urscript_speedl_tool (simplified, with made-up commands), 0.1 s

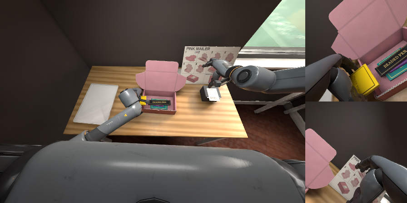R 292 402 377, -2 95 31, -7 -31 95, 96, tips 17 -13 122, 29 105 124, 6 107 124, -18 107 121. L -92 602 343, 0 100 -3, -4 -3 -100, 65, tips 16 -7 124, 27 -88 125, 6 -88 125, -16 -88 121. Base. Head 3 61. Camera 1540, 0 88 48, 100 0 0

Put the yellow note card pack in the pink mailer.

right: speedl(in_tool([0.000, 0.000, 0.000, 0.00, 0.00, 0.00]), a=5)
right: rq_move(0)
right: set_thumb([0.000, 0.000, 0.000])
right: set_index([0.000, 0.000, 0.000])
right: set_middle([0.000, 0.000, 0.000])
right: set_ring([0.000, 0.000, 0.000])
left: speedl(in_tool([0.267, -0.073, 0.012, -0.01, -0.01, 0.09]), a=5)
left: rq_move(123)
left: set_thumb([0.000, 0.000, 0.000])
left: set_index([0.000, 0.000, 0.000])
left: set_middle([0.000, 0.000, 0.000])
left: set_ring([0.000, 0.000, 0.000])
set_base([0.000, 0.000, 0.00])
set_head([0.00, 0.00])
